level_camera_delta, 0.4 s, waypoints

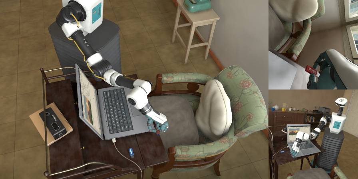R 104 1054 583, -1 85 -53, 100 0 -1, 5, tips 18 33 106, 18 61 108, 6 45 63, -10 43 56, -22 42 51. Camera 1847, -1 78 63, 100 1 0

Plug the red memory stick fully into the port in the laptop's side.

R500498502500500500495t500505498i501494497m500500500r500500500l500500500
